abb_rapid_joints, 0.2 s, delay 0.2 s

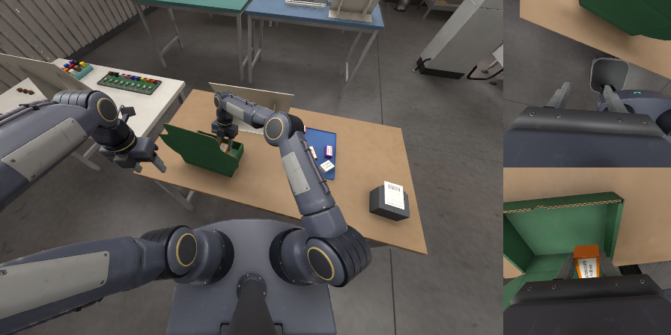R joints -23 84 19 35 -21 85 58, 532 132 118, -30 11 -95, -34 -94 0, 43. L joints 5 -12 -1 117 -21 74 0, 290 310 331, 0 0 -100, -1 -100 0, 65. Torso joints 579. Base. Head 0 60. Camera 39 2 775, 50 0 -87, 0 -100 0
T_ROB_R: MoveAbsJ [-22.8,83.7,18.5,35.4,-21.1,84.7,57.9], vmax, fine, tool0;
T_ROB_R: g_MoveTo 43.0;
T_ROB_L: MoveAbsJ [4.9,-12.2,-1.0,117.5,-20.8,73.8,-0.5], vmax, fine, tool0;
T_ROB_L: g_MoveTo 64.8;
Set_torso [578.7];
Set_base [0.0,0.0,0.0];
Set_head [0.1,60.2];

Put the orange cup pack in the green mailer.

T_ROB_R: MoveAbsJ [-21.6,87.9,17.1,39.6,-21.5,76.5,58.1], vmax, fine, tool0;
T_ROB_R: g_MoveTo 32.9;
Set_base [0.0,-0.2,0.0];
